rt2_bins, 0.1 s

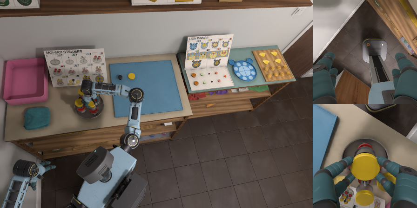R 473 -340 186, 0 0 -100, 29 96 0, 42, tips 19 -29 131, 19 30 131, -19 29 131, -19 -28 130. L 328 179 348, 0 0 -100, 0 -100 0, 112, tips 19 66 131, 19 -66 131, -19 -66 131, -19 66 131. Base. Camera -115 73 1607, 14 -43 -89, -82 -55 14

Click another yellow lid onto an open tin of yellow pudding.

0 129 127 128 128 128 128 193 128 128 128 128 128 128 128 129 129 128 128 129 128 128 128 128 128 128 0 128 128 128 128 128 128 128 128 128 128 128 128 128 128 128
